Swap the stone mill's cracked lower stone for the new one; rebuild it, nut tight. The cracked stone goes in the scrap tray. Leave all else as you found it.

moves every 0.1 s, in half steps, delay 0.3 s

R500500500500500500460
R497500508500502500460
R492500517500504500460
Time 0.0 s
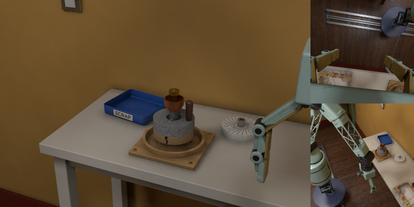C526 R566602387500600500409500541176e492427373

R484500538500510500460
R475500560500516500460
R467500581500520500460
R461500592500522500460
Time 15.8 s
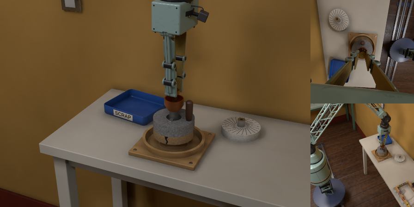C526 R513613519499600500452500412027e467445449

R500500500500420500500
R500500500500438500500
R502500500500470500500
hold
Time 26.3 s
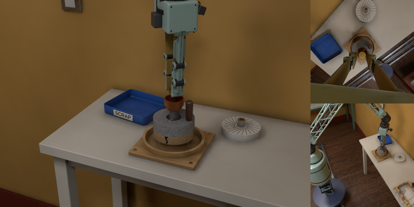C526 R513612519500600500529500404036e467445448

R500500500500582500500
R500500500500582500500
R500500500500580500500
R500500500500582500500
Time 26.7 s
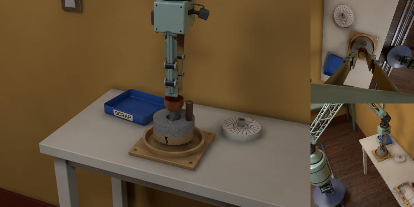C526 R513612519500600500468500405036e467445448

R500500500500582500500
R500500500500582500500
R500500500500582500500
R500500500500582500500
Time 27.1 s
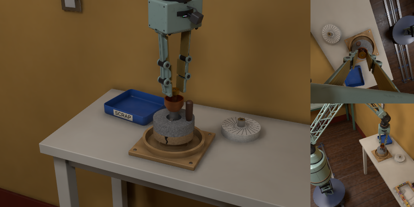C526 R513612519500600500414500449036e467445448

R500500500500580500500
R500500500500580500500
R500500500500582500500
R500500500500582500500
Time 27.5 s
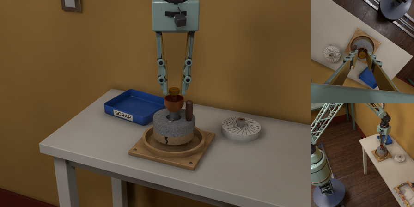C526 R513612519500600500400500501036e467445448

R500500500500580500500
R500500500500582500500
R500500500500582500500
R500500500500582500500
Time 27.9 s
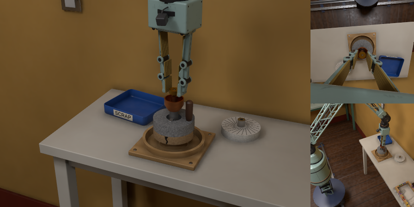C526 R513612519500600500424500566036e467445448

R500500500500580500500
R500500500502580500500
R500500500502582500500
R500500498500582500500
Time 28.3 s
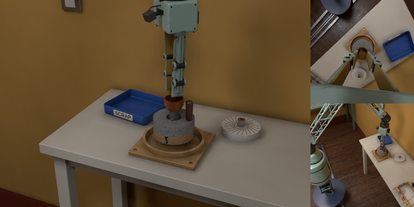C526 R513612519500600500477500597036e467445449

R500500500500582500500
R498500500500582500500
R500500500500582500500
R500500500500580500500
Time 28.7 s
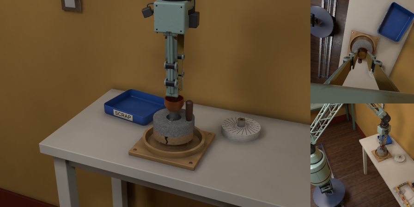C526 R513612519500600500538500592036e467445448

R500500500500580500500
R500500500500582500500
R500500500500582500500
R500500500500582500500
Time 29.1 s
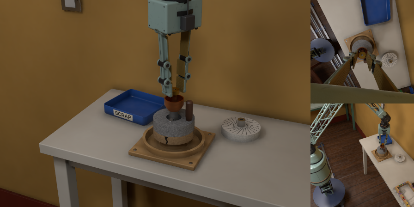C526 R513612519500600500581500559036e467445448

R500500500500582500500
R500500500500566500500
R500500500500532500500
hold
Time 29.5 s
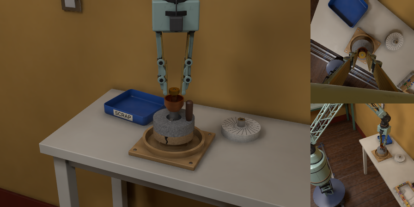C526 R513612518500600500600500493036e467445449

R500502500500500500500
R500500500500500500464
hold
hold
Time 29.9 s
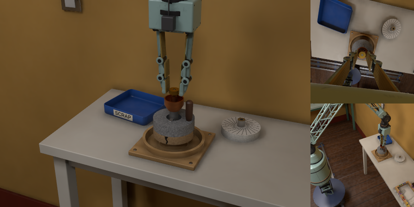C526 R513612519500600500593500463036e467445449

hold
hold
hold
R500500500500484500500
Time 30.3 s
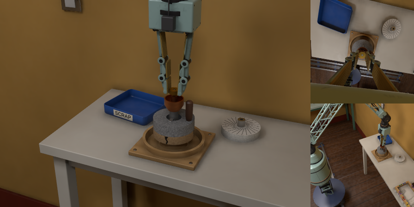C526 R513612519500600500593500463027e467445449

R500500500500452500500
R500500500500426500500
R500500500500418500500
R500500500500418500500
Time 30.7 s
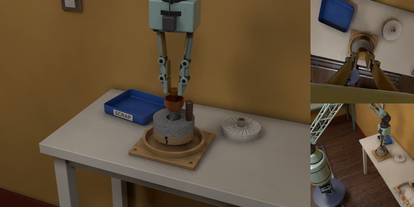C526 R513612519500600500596500472027e467445449

R500500500500418500500
R500500500500418500500
R500500500500418500500
R500500500500420500500
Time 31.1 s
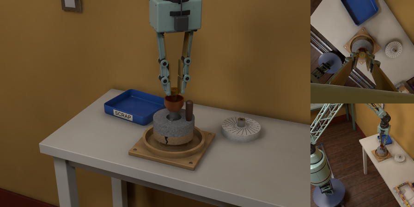C526 R513612519500600500597500526027e467445448

R500500500500420500500
R500500500500418500500
R500500500500418500500
R500500500500418500500
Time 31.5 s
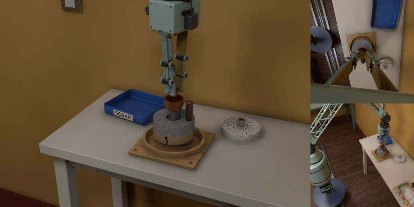C526 R513612519500600500563500577027e467445448

R500500500500418500500
R500500500500418500500
R500500500500418500500
R500500500500420500500
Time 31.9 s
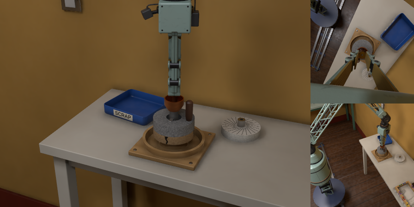C526 R513612519500600500498500600027e467445448

R500500500500418500500
R500500500500418500500
R500500500498418500500
R500500500500418500500
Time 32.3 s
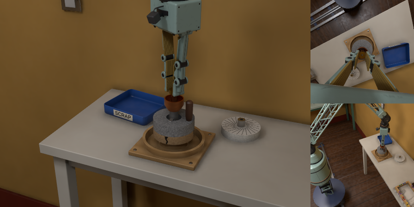C526 R513612519500600500440500580027e467445448

R500500500500420500500
R500500498500420500500
R500500500500418500500
R500500498500418500500
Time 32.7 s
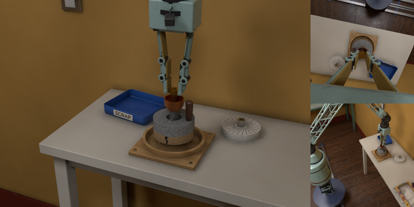C526 R513612519500600500407500537027e467445448

R500500500500418500500
R500500498500418500500
R500500500500418498500
R500500500500418498500
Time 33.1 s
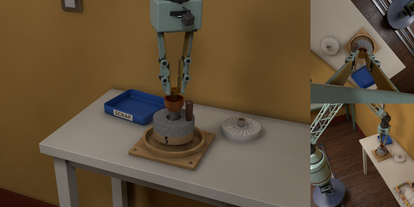C526 R513612519499600500405500469027e467445448

R500500500500418500500
R500500500500418500500
R500500500500418498500
R500500500500418498500
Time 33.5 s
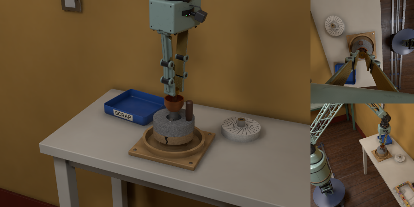C526 R513612519500600500441500419027e467445448

R500500500500418500500
R500500500500420500500
R500500500500430500500
R500500500500460500500
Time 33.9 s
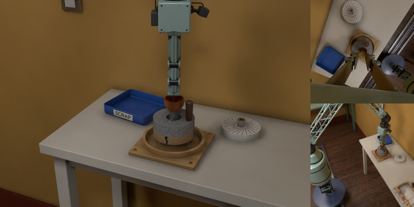C526 R513612519500600500500500400027e467445448

hold
R500500500500498500500
hold
hold
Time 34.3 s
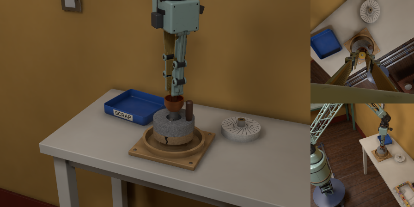C526 R513612519500600500540500408027e467445448

R500500500500500500510
R500500500500500500509
hold
hold
R500500500500512500500
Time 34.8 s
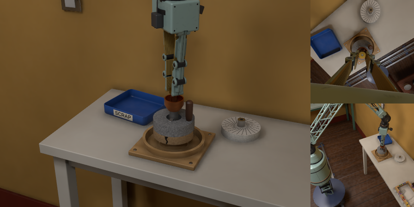C526 R513612519500600500540500409027e467445448

R500500500500542500500
R500500500500570500500
R500500500500580500500
R500500500500582500500
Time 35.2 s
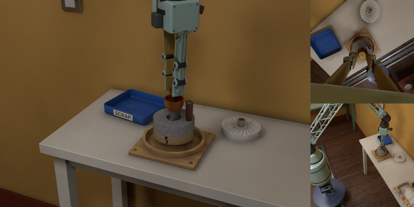C526 R513612519500600500537500407036e467445448

R500500500500582500500
R500500500500582500500
R500500500500582500500
R500500500500582500500
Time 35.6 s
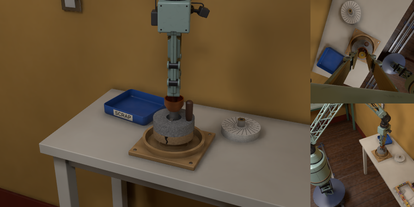C526 R513612519500600500481500402036e467445448

R500500500500582500500
R500500500500582500500
R500500500500580500500
R500500500500580500500
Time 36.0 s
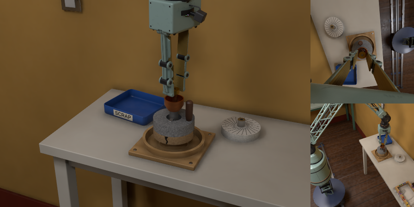C526 R513612519500600500433500426036e467445448

R500500500500582500500
R500500500500582500500
R500500500500582500500
R500500500500582500500
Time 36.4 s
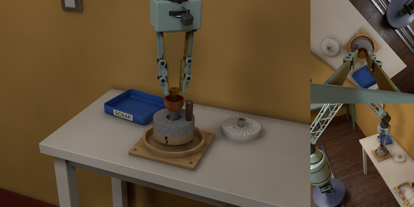C526 R513612519500600500401500487036e467445448

R500500500500582500500
R500502500500580500500
R500502500500580500500
R500500500500582500500
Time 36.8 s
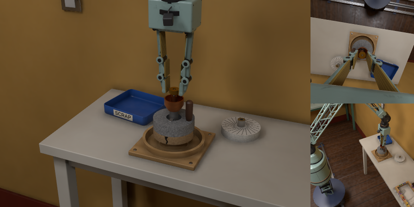C526 R513612519500600500409500541036e467445448

R500500500500582500500
R500500500500582500500
R500500500500582500500
R500500500500582500500
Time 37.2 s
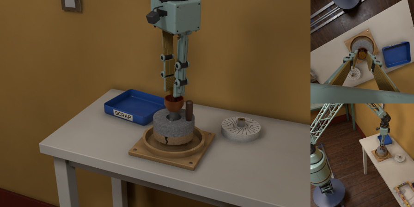C526 R513612519500600500456500590036e467445448

R500500500500580500500
R500500500500580500500
R500500500500582500500
R500500500500582500500
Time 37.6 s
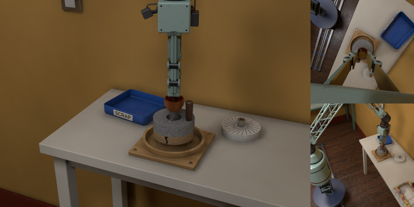C526 R513612519500600500518500598036e467445448

R500502500500582500500
R500500500500582500500
R500500500500580500500
R500500500500580500500
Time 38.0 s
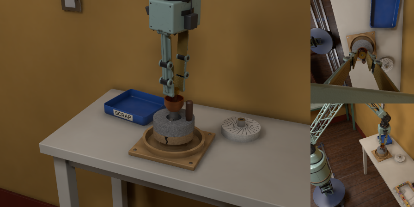C526 R513612519500600500572500570036e467445449

R500500500500582500500
R500500500500582500500
R500500500500576500500
R500500500500546498500
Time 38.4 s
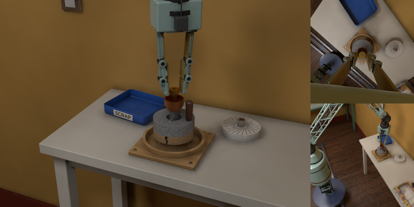C526 R513612519500600500599500515036e467445449

R500500500500516498500
hold
R500500500500498500464
hold
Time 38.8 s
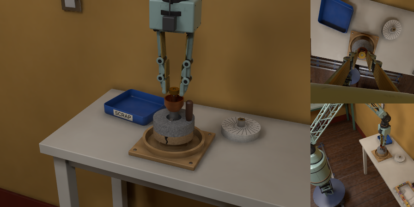C526 R513612519500600500593500464036e467445448

hold
hold
R500500500500494500500
R500500500500466500500
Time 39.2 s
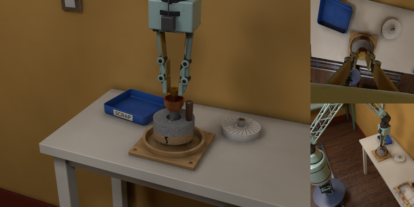C526 R513612519500600500593500463031e467445448

R500500500500434500500
R500500500500420500500
R500500500500420500500
R500500500500420502500
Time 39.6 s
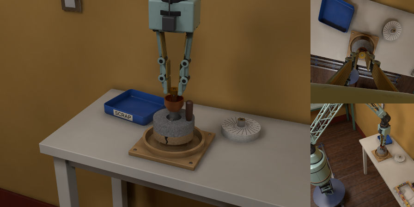C526 R513612519500600500595500468027e466445448

R500500500500418500500
R500500500500418500500
R500500500500418500500
R500500500500418500500
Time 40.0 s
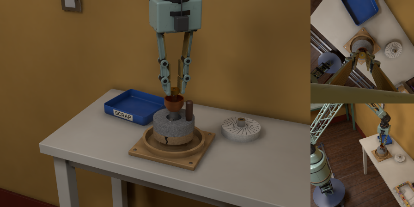C526 R513612519500600500594500534027e467445448

R500500500498418500500
R500500500500418500500
R500500500500418500500
R500500500500418500500
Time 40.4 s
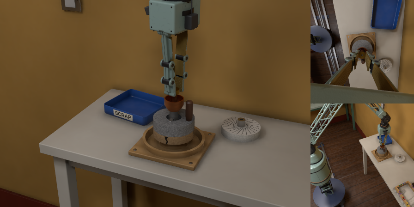C526 R513612519500600500562500578027e467445448

R500500500500418500500
R500500500500420500500
R500500500500420500500
R500500500500418500500
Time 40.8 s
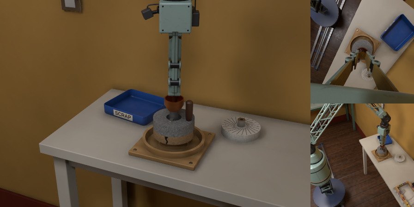C526 R513612519500600500497500600027e467445448

R500500500500418500500
R500500500500418500500
R500500500500418500500
R500500500500418498500
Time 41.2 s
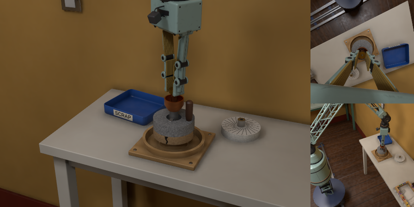C526 R513612519500600500439500579027e467445448

R500500500500418500500
R500500500500418500500
R500500500500418498500
R500500500500418500500
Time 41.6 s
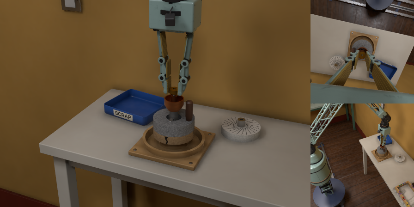C526 R513612519500600500404500529027e467445448

R500500500500418500500
R500500500500420498500
R500500500500420500500
R500500500500418500500
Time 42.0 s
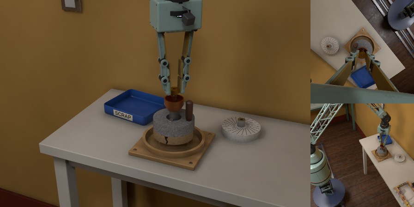C526 R513612519500600500406499467027e467445448

R500500500500418500500
R500500500500418500500
R500500500500418500500
R500500500500418500500
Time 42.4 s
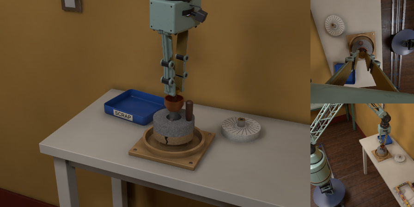C526 R513612519500600500443500418027e467445448

R500500500500418500500
R500498500500420500500
R500494500500446500500
R500490500
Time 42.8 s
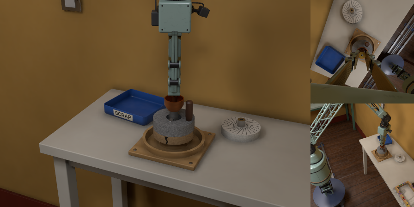C526 R513612519500600500494500400027e467445448

R500492500
hold
R500500500500500500500
hold
